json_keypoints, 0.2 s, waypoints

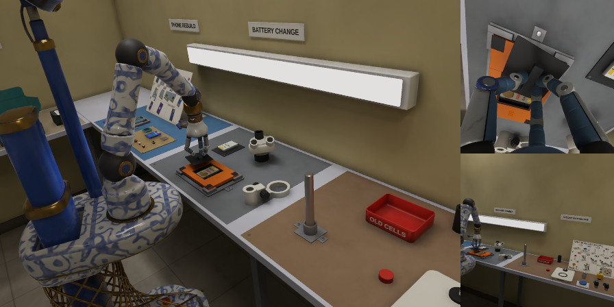R 355 254 69, -1 0 -100, 98 21 -1, 6, tips 0 -24 145, 4 1 147, -5 1 147. Base. Camera 197 -1054 715, 19 87 -45, 96 -27 -12
{"arm": {"points": [356.5, 254.2, 189.4, 342.2, 251.6, 69.6, 367.9, 257.2, 69.3], "thumb": [0.0, -23.9, 145.0], "index": [4.3, 1.4, 146.7], "middle": [-4.8, 1.3, 146.7]}, "base": [0.0, 0.0, 0.000]}

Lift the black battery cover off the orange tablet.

{"arm": {"points": [348.9, 392.0, 176.4, 320.2, 396.5, 58.4, 357.8, 391.8, 55.2], "thumb": [0.0, -10.8, 139.6], "index": [-17.2, -9.5, 131.2], "middle": [16.8, -9.6, 131.1]}}
